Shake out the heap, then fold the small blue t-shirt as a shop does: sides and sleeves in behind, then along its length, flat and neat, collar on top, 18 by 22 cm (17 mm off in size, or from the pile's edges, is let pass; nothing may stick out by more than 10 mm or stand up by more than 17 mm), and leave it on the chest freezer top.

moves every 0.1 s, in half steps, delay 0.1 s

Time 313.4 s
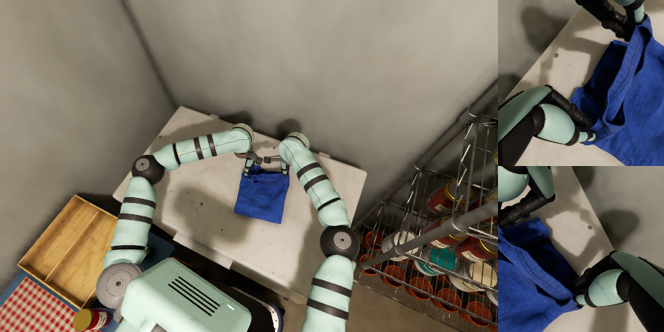C561 R514714355492590457509544590000t511534606i519543606m503544606e540664282 L481716359477584452464446424000t513470606i518458605m504456606e412663336

R503516503 L503514503
R503518503 L502516504497498500500
R503520503 L502516504
R501520501500502503500 L503516503499498501500
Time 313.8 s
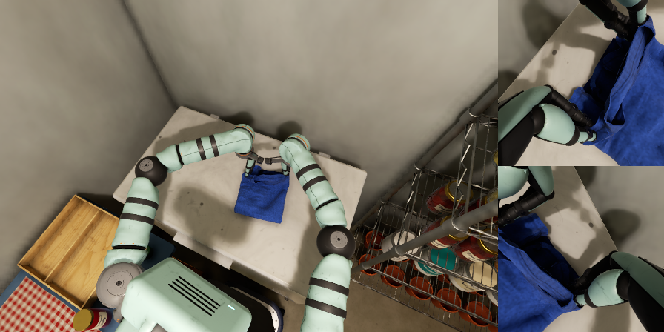C561 R515719356492590457509544590000t511534606i519543606m503544606e539667282 L481720361477583449465444425000t513470606i518458605m504456606e413665336

R501520501 L500516503499498501500
R501520501500502500500 L501516501
R500520500 L501514501499498501500
R501516499501502499500 L501512501
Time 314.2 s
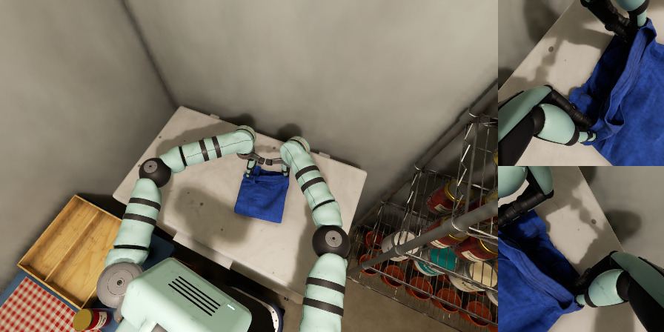C561 R515724358490590457510544589000t511534606i519543606m503544606e537670283 L482724362477582448466443425000t513470606i518458605m504456606e415667336

R501510499 L500508500
hold
hold
R500496494
hold
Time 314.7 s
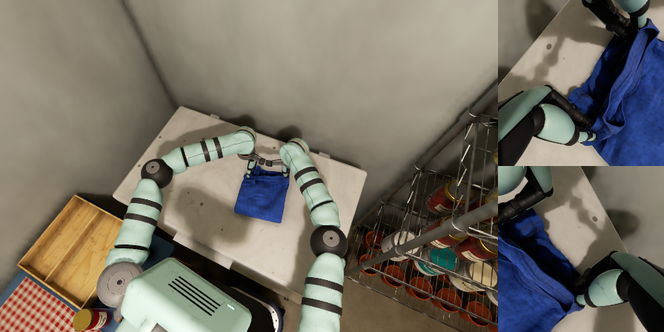C561 R516726358490590457510544589000t511534606i519543606m503544606e536672284 L482726362477582448467443425000t513470606i518458605m504456606e416669336

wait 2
R500496494503500500500t503521492i497488495m500494497 L500496497504500498500t502476490i498513494m500506496
R500494497508500500500t502507497i498500499m500503499 L500494497510500495500t501490496i499501499m500497499
R500492497514500500500t502489499i500514500m500514499 L500492500514500494500t500507499i500486501m500486500
R501492496518500498500t503481499i502519500m501515499 L500492500517500491500t500515499i501481501m500485500
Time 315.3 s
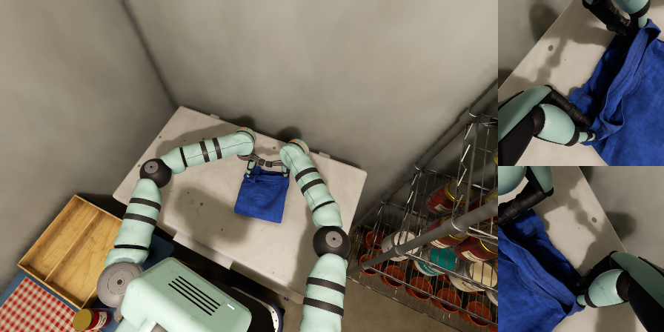C561 R516726358490591460511541591000t510534605i516544606m503545606e538672283 L482726363478584451466446423001t512469606i517456606m504455605e415668336

R503494497517500497500t502480499i501519499m500516500 L500494500520500491500t500518499i500480499m500484500
R501494499517500497500t500488499i500510499m500509500 L501494499520500491500t500511500i500489499m500491500
R503496500518500498500t500496500i500503500 L500494500520500491500t500504500i500497499
R501496499518500498500m500501500 L500494500520500491500
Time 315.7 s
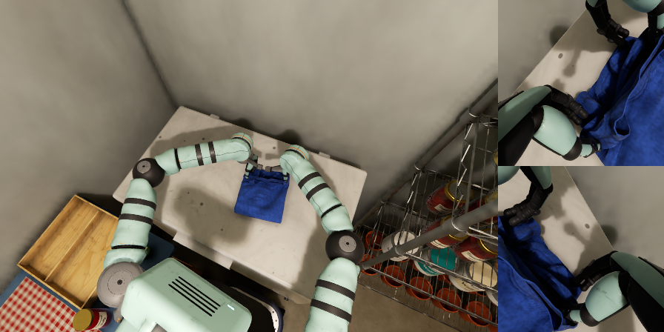C561 R516725359492596472511529595034t513516604i518563605m503562605e545671280 L482725364483591463463460416035t513484605i518437606m504438605e409668337

R500494500517500497500 L500496500520500491500
R501494501518500495500 L500496500521500489500
R501496501518500495500e514496491 L500494503521500489500
R500496500517500497500 L501496501520500491500
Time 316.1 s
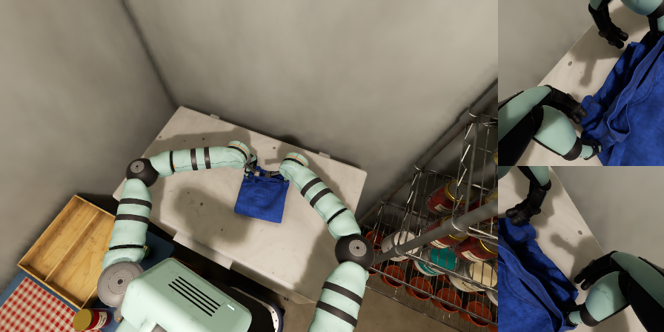C561 R516725360495599486512515598036t513515605i518564606m503563605e550671277 L482725365490597478461476411036t513485605i518437605m504436605e404668337

R500496500513500498500 L500496500514500494500
R501496499510500498500 L500496500510500495500
L500498500506500497500
R500498497 L500498497
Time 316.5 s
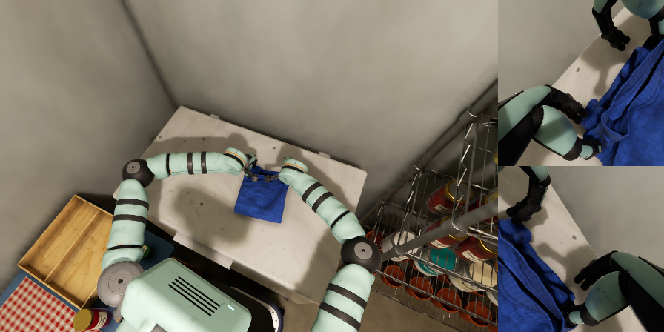C561 R517725361496600496512504599036t513515605i518564606m503563605e553670275 L483725366495599489460488409036t513485605i518437605m504436605e402668337

hold
hold
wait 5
R500490500 L501490501
R502480504 L502482504501500499500
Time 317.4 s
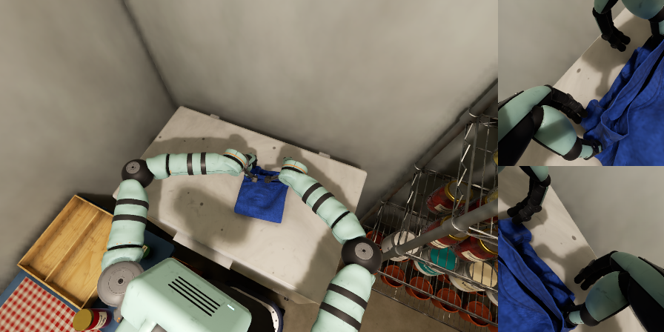C561 R517725361497600496512504599036t513515605i518564606m503563605e553670275 L483725366496599490460489409036t513485605i518437605m504436605e401668337

R503472506 L502474504
R502466504 L502468504503500500500
R500462500497500500500 L501464501501500501500
R500462494492500500500 L500462497499502501500
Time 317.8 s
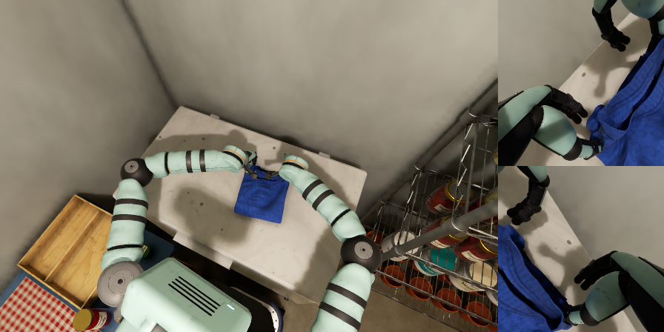C561 R517720363497600496512504599036t513515605i518564606m503563605e553668276 L483720368496600491460490409036t513485605i518437605m504436605e401666336

R498462490489500500500 L498464493496502502500
R495464487489500500500 L498464493494502503500
R495468487492498500500 L498468493
R497478489494500500500 L498478490497500500500
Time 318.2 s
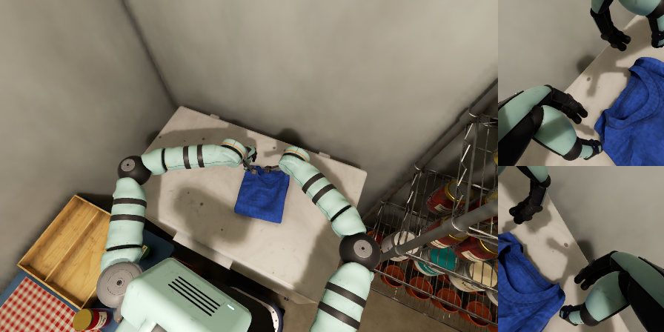C561 R517712361496599489512511599036t513515605i518563606m503563605e551663277 L483713367494599489459487410036t513485605i518437605m504436605e402662336

R500486492 L498486493
hold
hold
L500498497
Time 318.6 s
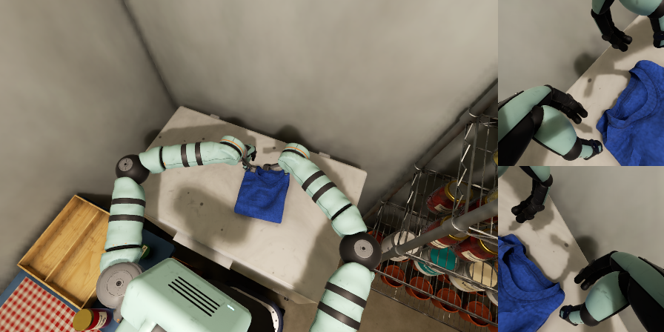C561 R516710360496599487512514598036t513515605i518563606m503563605e551661277 L483710366494599487459486410036t513485605i518437605m504436605e401661336

hold
hold
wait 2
R501490484499496499500 L493488490499504501500
R501480470496494499500 L481480482497508503500
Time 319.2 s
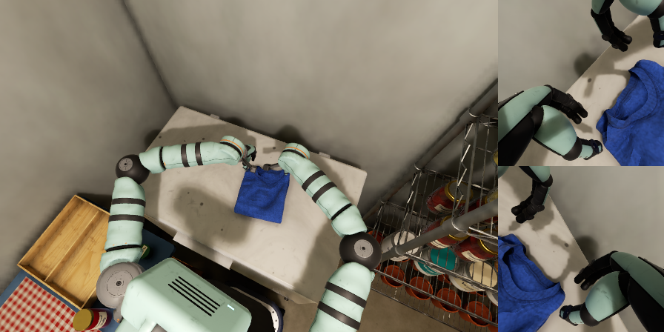C561 R516710360497599486511514598036t513515605i518563606m503563605e550661277 L482710366494599487458486410036t513485605i518437605m504436605e401661336

R500470453494492500500 L471472473494510503500
R501466441492488500500 L464466466493514504500
R502468436490486499500 L465466461493516504500
R501470435490486499500 L468470459492516506500
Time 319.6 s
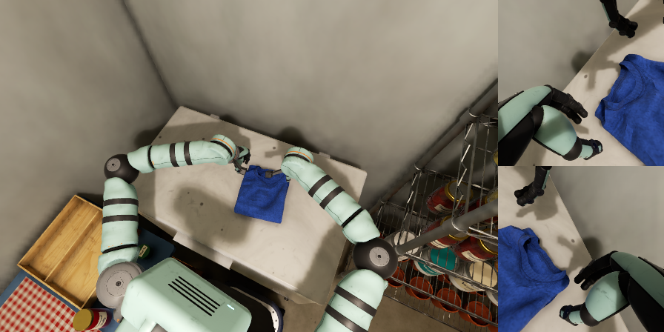C561 R517704349499598481504519598036t513515605i518563606m503563605e556658272 L476704360491598484451482415036t513485605i518437605m504436605e395657335

R499474436490486499500 L469476457492514506500
R501480435492488500500 L472480454493514504500
R499484434492488500500 L474482451493514504500
R498486432492486500500 L476484450495514506500
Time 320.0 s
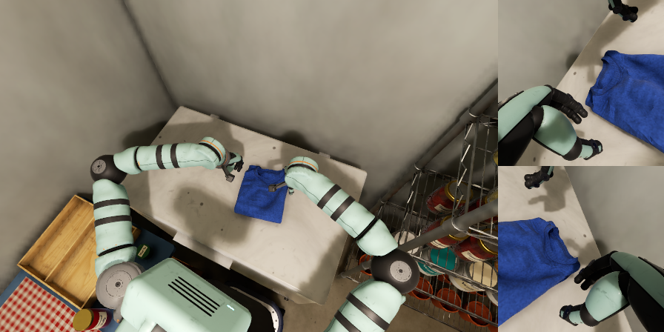C561 R517700335502597476495524597036t513515605i518563606m503563605e564653265 L469700350485597481442476422036t513485605i518437605m504436605e388654332

R498488429492486500500 L476486447495514506500
R498488432493488499500 L476490447493512504500
R497492445493490499500 L480492457494510503500
R497494459494492500500 L486494471497508503500
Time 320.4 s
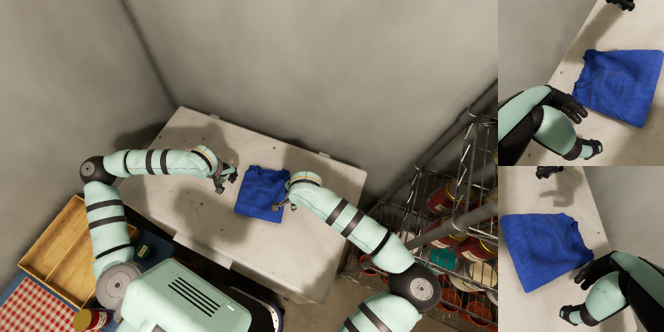C561 R517698321505596472486529595036t513515605i518563606m503563605e570650258 L464698339480596478436471429036t513485605i518437605m504436605e383651330

R498496479 L492498485497504503500
R498498493
hold
hold
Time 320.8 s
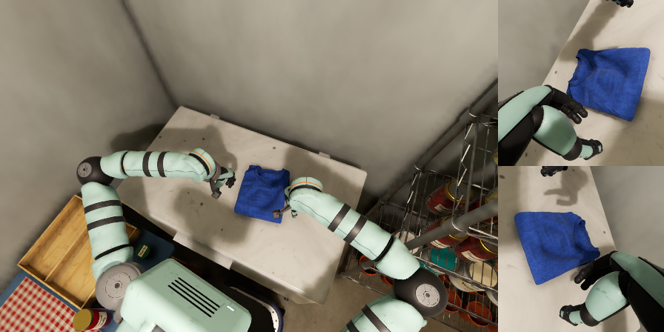C561 R517697317506595470483531594036t513515605i518563606m503563605e571650255 L463698336478595477434469431036t513485605i518437605m504436605e382651330

R497498497501494501500 L501498496501506499500
R494500497504486501500 L503500491503514497500
R491504497506478503500 L504504490503520494500
R489508498507472504500 L507508490504526493500
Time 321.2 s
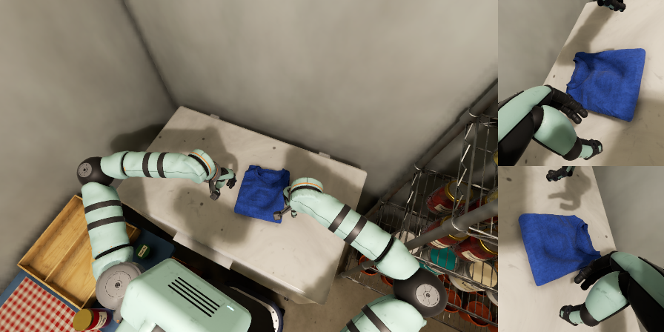C561 R516698317507596472476529593036t513515605i518563606m503563605e572651255 L463698336478596480429471436036t513485605i518437605m504436605e381651330

R487510499507470504500 L510510490505528491500
R487512499507470504500 L511510488505528491500
R487514499507470504500 L510512487504528493500
R486514500510470504500 L510514487504528493500
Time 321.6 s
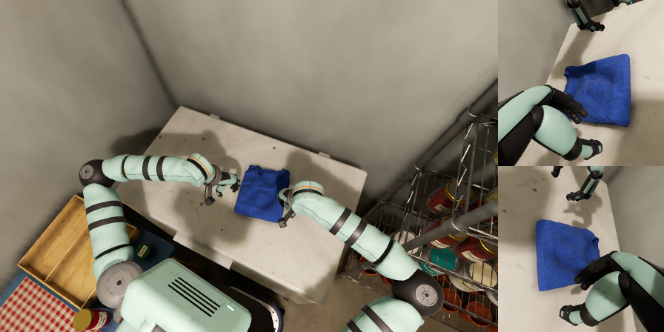C561 R514701318509597479454523586036t513515605i518563606m503563605e573656255 L465701334481597488416477451036t513485605i518437605m504436605e380656330

R486514500510470504500 L511516488503528491500
R484516499507470504500 L511516488503528491500
R484518502507470504500 L512516490504528490500
R484518502507470507500 L512516490504528490500
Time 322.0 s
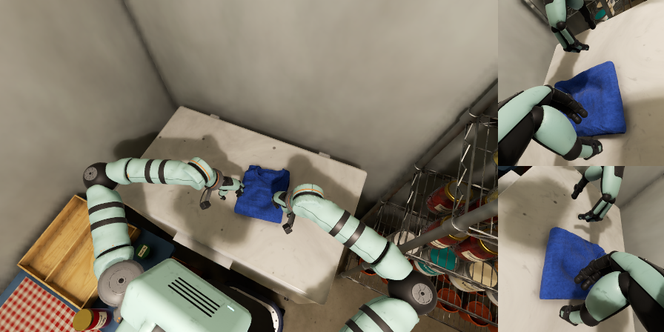C561 R510705318510599488435516574036t513515605i518563606m503563605e574663256 L468705332485599495406484470036t513485605i518437605m504436605e379661331

R484520502506470508500 L512520490503530491500
R483522503506472508500 L514522488500530492500
R480524503506472508500 L515524490498530490500
R480526503504470507500 L515526490501530490500
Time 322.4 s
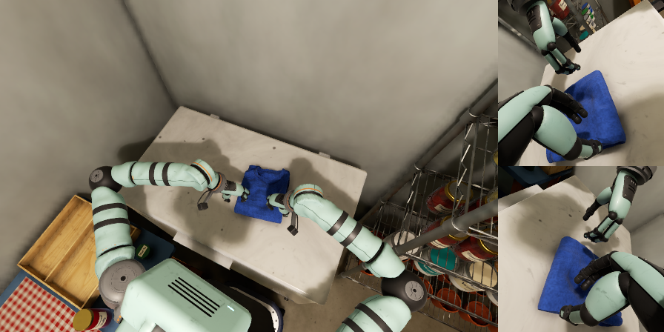C561 R506710320506600494419508558036t513515605i518563606m503563605e573671257 L471710330491600498401491493036t513485605i518437605m504436605e379667331

R482528505504470507500 L517528488501530490500
R482526505506472508500 L517528488500528492500
R484522502504476507500 L514522488498522493500
R489516500504482504500 L508514491500516494500
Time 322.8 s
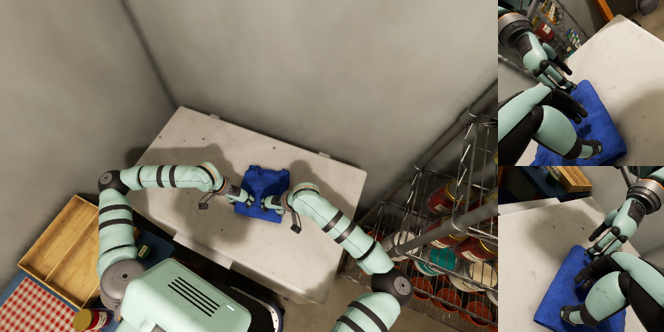C561 R502717321501600499408502539036t513515605i518563606m503563605e571680259 L475717329498600500401498514036t513485605i518437605m504436605e381675332

R494506500 L505506494
hold
R500498497 L500498497500500500500
R500498497500500500500
R500500497 L499500499
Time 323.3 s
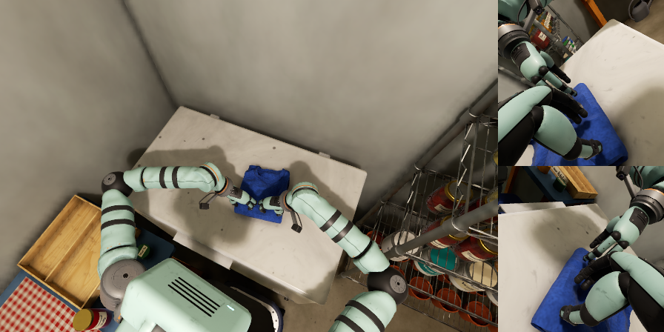C561 R501719322500600500406500534036t513515605i518563606m503563605e570683260 L476719328500600500402500520036t513485605i518437605m504436605e381678332

R499516499 L499514499
R499532499 L500530497
R501534499 L500536497
R501532499 L500534497
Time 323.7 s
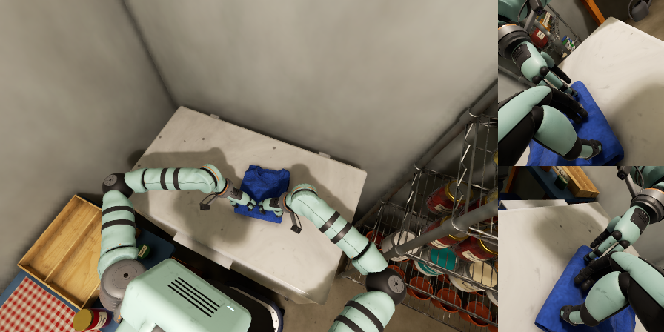C561 R501723322500600500406500534036t513515605i518563606m503563605e569686260 L476722328500600500402500520036t513485605i518437605m504436605e381680332

R500526497 L500526497
R500520497 L500518497
R500512497 L500512497
R500506497 L499506499
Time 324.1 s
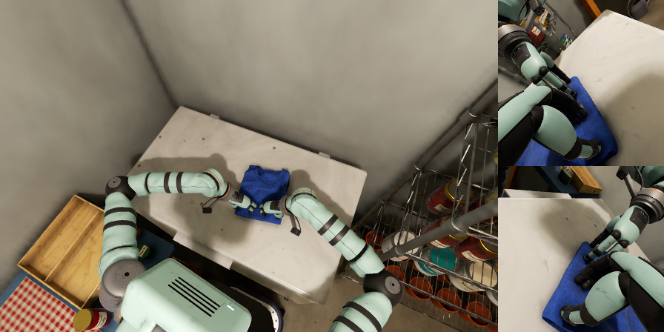C561 R501729322500600500406500534035t513516605i518563606m503563605e569690259 L476729328500600500402500520036t513485605i518437605m504437605e381684331

L499502499
hold
Lt500500499
Ri500500499
Rm500500501 Lm499501500
hold
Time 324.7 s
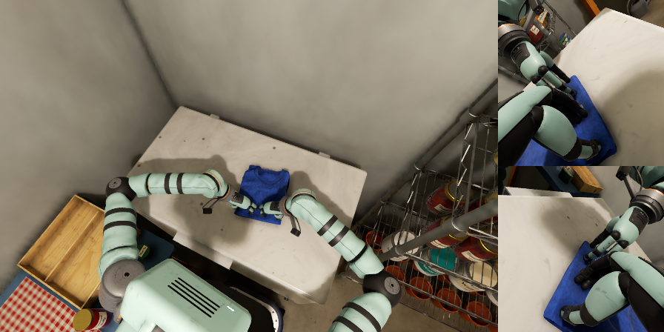C561 R501730322500600500406500534035t513516605i518563605m503563605e569690259 L476730328500600500402500520035t513484604i518437605m504436605e381685331

hold
R499476499i499499500 L501476499500502500500
R501456501t499499499 L501454501t500500501
R505450513 L503450511500502500500m501500500
R508458524t499500500i500500501 L506458525500504500500
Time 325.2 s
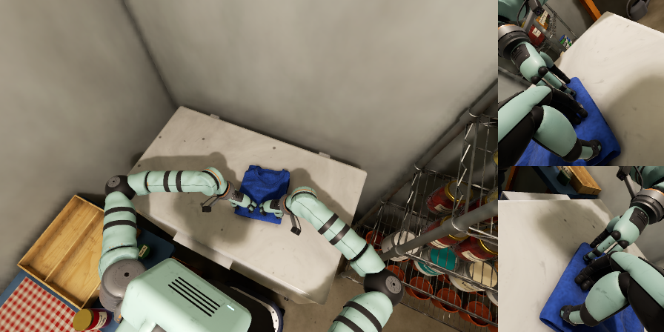C561 R501726322500600500406500534035t513515604i517563605m503563606e569688259 L476726328500600500402500521035t513485604i518437605m503437605e381682331

R508478532t500500501 L507478534
R510502534 L508502532500502500500
R508526521 L506526522500502500500
R503540506 L503540508
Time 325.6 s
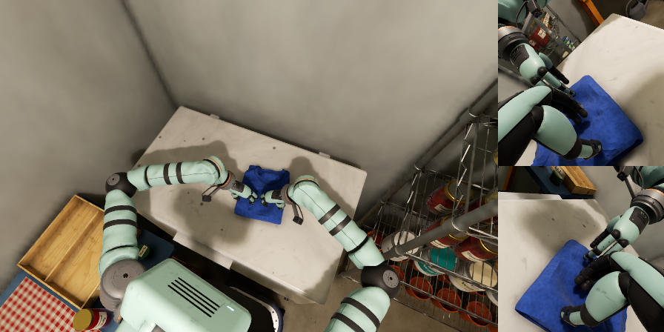C561 R503721329500600500406500534036t512515605i517563606m503563606e566685263 L478721335500600500403500523035t513485605i518437605m504437605e384680333

R501538499 L500538500
R500530497 L500528497
R500514497e496504502 L498516496
L500504497
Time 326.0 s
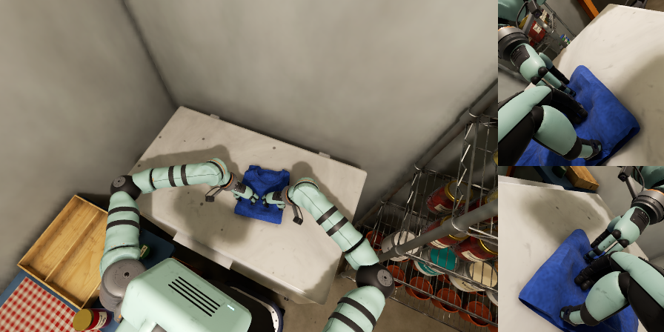C561 R503730330500600500406500534036t512515605i517563606m503563606e565690263 L478730337500600500403500523035t513485605i518437605m504437605e385685332

R500500497t501500499m500500499 Lm500499500
Ri501500499
hold
R501496499 L500496497m499498501
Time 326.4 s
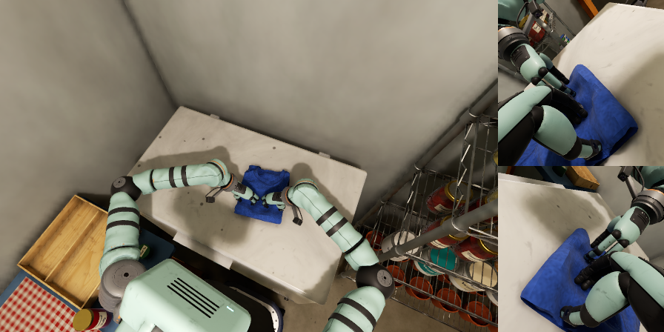C561 R503730330500600500406500534035t513515604i518563605m503563605e565689263 L478730337500600500403500523034t513485605i518437605m504437605e385686332

R501476499t500501500i500501500 L499478499t500500499i500499500
R501456501501502499500 L500458503
R502448513 L505450513
R505456524503502500500 L508456524m500501500
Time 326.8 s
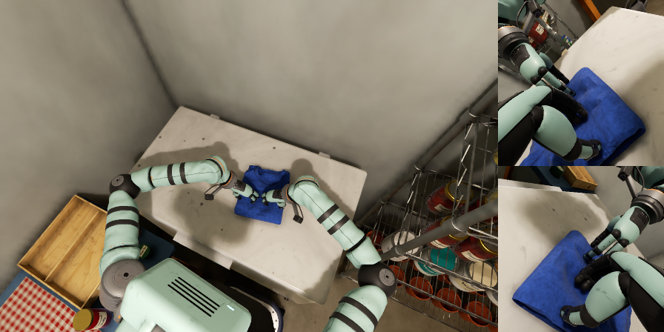C561 R504725331501600501406500534035t513516604i518563605m503563605e565687263 L478725338500600500403500523036t513484604i518436605m503436606e385683332

R508478532504504498500 L510478534t500500501m501501500
R510500536504504498500t500499500 L511502535
R508526524 L506524522
R502542507 L502540507
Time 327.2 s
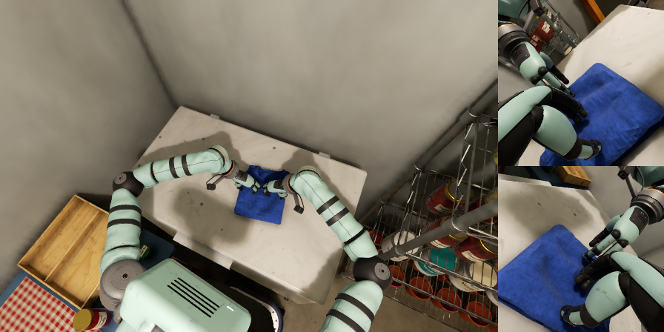C561 R505722338501600503407500536035t513516604i518564605m503563605e562684267 L480722345500600499403500523035t513485605i518436605m504437606e388681333

R499538499 L500538500
R500528497 L500528497
R500516497 L500514497
hold
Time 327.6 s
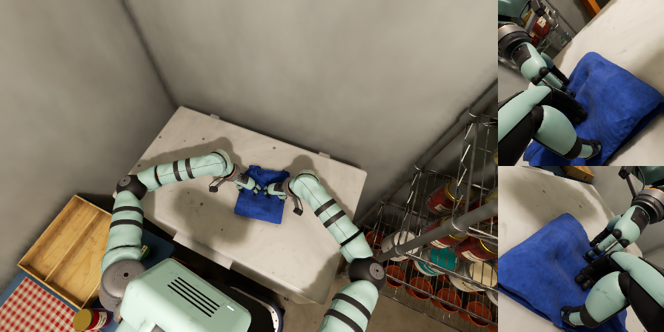C561 R505730339501600503407500536036t513515604i518564605m503563605e561689267 L481730345500600500403500523035t513484605i518437605m504437605e389686333

Rt500500501i500499501m500500501
Rt500504500i500498500m500499500
Rt501511498i500494499m500497499 Lt500501499m499499500
R501496499t501514497i500492498m500496499 L499498499i500501500
R501478499501502499500t500508499i500495499 L500480497
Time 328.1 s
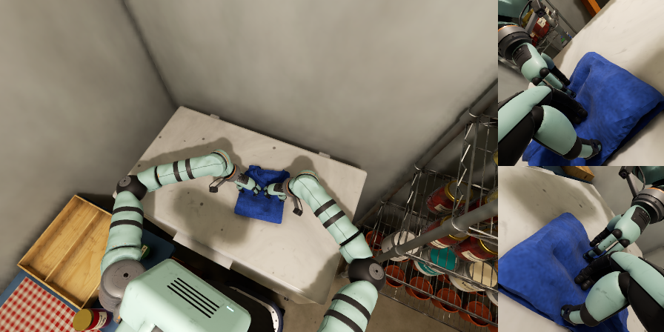C561 R505730339501600503407500537031t513518604i518562605m503562605e561689267 L481730345500600500403500523035t513484605i518437605m504437605e389686333

R501458501503504500500t500501500i500498500 L501460496
R506450517504506498500m500499501 L508454491
R508456532504506498500t499490502i500505501m500503501 L517458485i500499500
R511478541504506498500i500506501m500504501 L522478482t500500501m501500500
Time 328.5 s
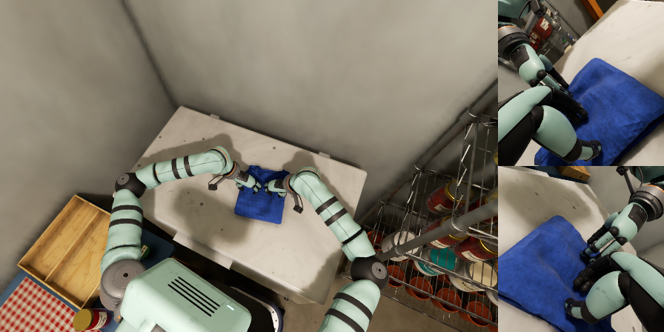C561 R506724341502600505408500539021t513525603i518557604m503559604e561685268 L481724345500600500403500523035t512485604i518438605m503436605e389683334

R514502543506506497500 L524502484
R508526529 L515522490
R503538511501502499500t500498500 L505534494t500499500
R500536500501502499500 L501534496
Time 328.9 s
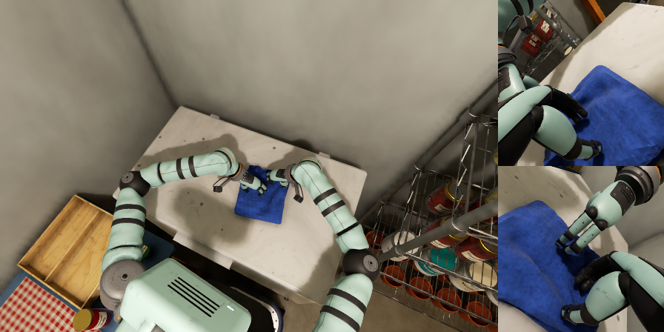C561 R508724350503600507409500542034t512517605i518563605m503563605e556685272 L486724342499600500403499523036t512485605i518437605m504436605e393683334

R500528497 L500526497
R500514494 L500512497
R500502497
L500500497
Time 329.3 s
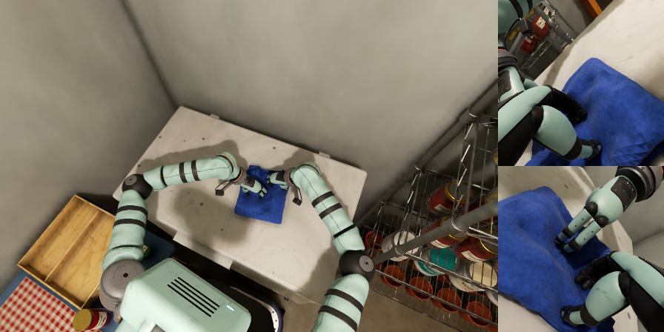C561 R508730350504600508410500543035t512516605i518563605m503563605e555688271 L486730342500600500403500523035t512484605i518437605m504437605e393687334

Rt501500500
Lt501500500
Lm499500500
Rm500501500
Li500501500
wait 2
Rt501499500m501501500
Lm501500501
hold
R500490497 L500490497
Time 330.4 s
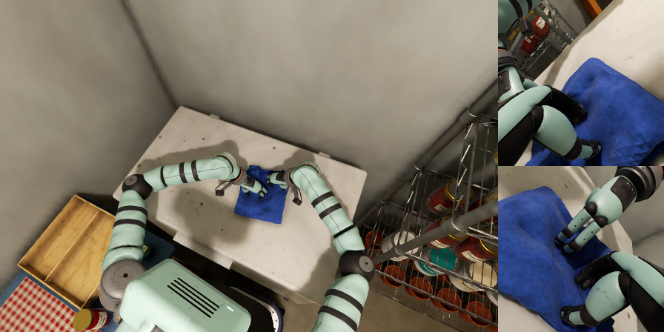C561 R508730351504600508410500543036t513515604i518563605m504563605e555689271 L486730342500600500403500523035t512485605i518437605m503437605e393687334

R500478497i500499500 L499480499
R501462499m499500501 L499466501t501500500i500499500
R503452500m499500500 L499454504
R504452501501500499500t499500500i500501500 L497454506501500501500m500500499
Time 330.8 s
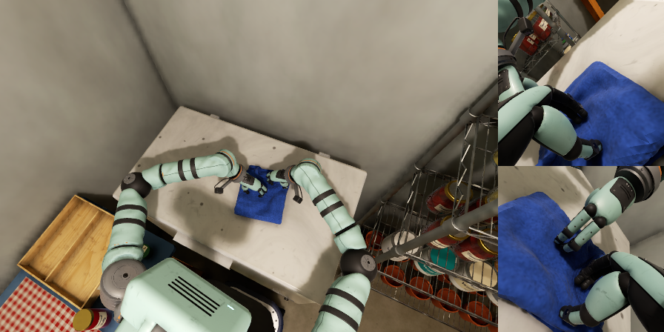C561 R509725351504600508410500543036t513515605i518563605m504564605e556686272 L486725343500600500403500523035t513485605i518437605m504437606e393685334

R504458504500502494500i500501500 L495460509504502504500t499500500
R506460508498502493500 L495464514506502505500
R510462512500500492500 L494464521504500507500
R515466517500502492500 L491466527506500508500
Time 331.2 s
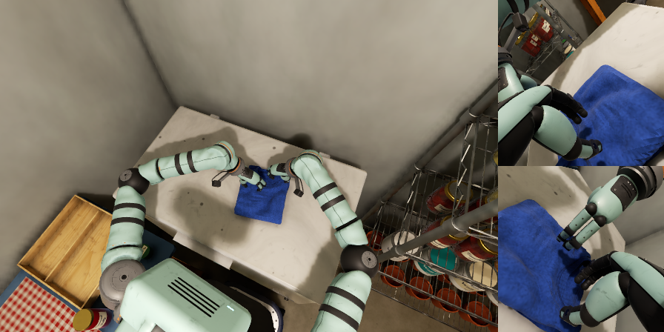C561 R510716353508599507410504544036t513515604i518563605m503564605e555680274 L485717346496600503403496524035t513485605i518436605m504437605e394679335

R518468519498502490500 L490468531506500508500
R520470522498502490500 L487470537506500508500
R522472526501502490500 L484472543507500507500
R524476530501500490500 L482476549507500507500
